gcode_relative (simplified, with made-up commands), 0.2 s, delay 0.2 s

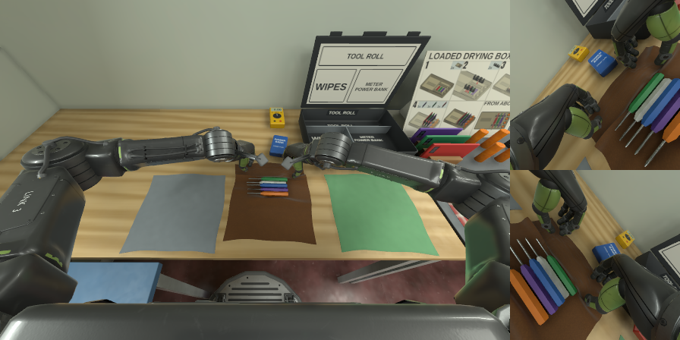R 479 -124 14, 1 0 -100, 93 36 1, 33, tips 15 23 124, 21 70 125, 4 72 125, -13 70 122, -28 73 110. L 492 30 13, 1 -1 -100, -93 37 -1, 10, tips 16 -40 121, 21 -63 124, 4 -67 124, -13 -64 122, -27 -67 109. Base. Head 0 52. Camera 97 0 504, 61 0 -79, 0 -100 0

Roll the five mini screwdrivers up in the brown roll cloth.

T1 G91 G1 X0.0 Y0.0 Z0.0 A0.0 B0.0 C0.0 S37.9
T1 M100 (thumb) -0.2 10.7 -0.7
T1 M100 (index) -0.1 -5.6 -0.5
T1 M100 (middle) 0.0 -2.7 -0.5
T1 M100 (ring) 0.0 -4.0 0.0
T1 M100 (little) -0.1 -5.2 0.0
T2 G91 G1 X0.0 Y0.0 Z0.0 A0.0 B0.0 C0.0 S36.6
T2 M100 (thumb) -0.7 2.5 0.0
T2 M100 (index) -0.1 -3.0 0.6
